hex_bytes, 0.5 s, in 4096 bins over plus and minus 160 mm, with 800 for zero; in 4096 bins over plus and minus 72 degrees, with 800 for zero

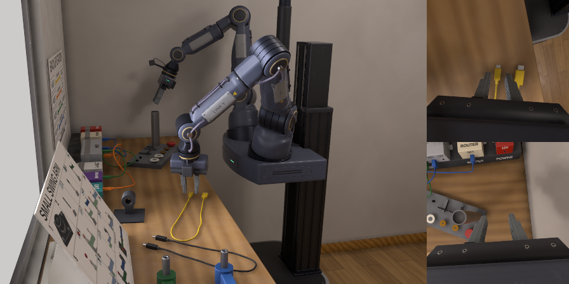R -249 348 1941, -42 90 -10, -22 0 98, 40. L -65 521 1320, 3 96 26, 99 0 -11, 27. Base. Camera 548, 0 27 96, 100 -1 0

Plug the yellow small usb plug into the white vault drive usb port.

800800800800800800A2E7EF7FF8A1800800800EF9800800800
